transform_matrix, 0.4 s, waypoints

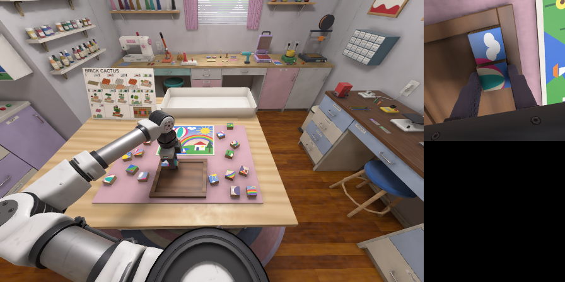R 656 136 48, 0 0 -100, 100 -6 0, 35. Base. Camera 251 -5 575, 70 -5 -71, -7 -100 0
matrix: 0.065 0.998 0.004 0.656 0.998 -0.065 0.003 0.136 0.003 0.003 -1.000 0.048; gripper: 0.035
base: 0.000 0.000 0.000

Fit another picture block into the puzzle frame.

matrix: 0.065 0.998 0.005 0.658 0.998 -0.065 0.003 0.137 0.004 0.005 -1.000 0.043; gripper: 0.046
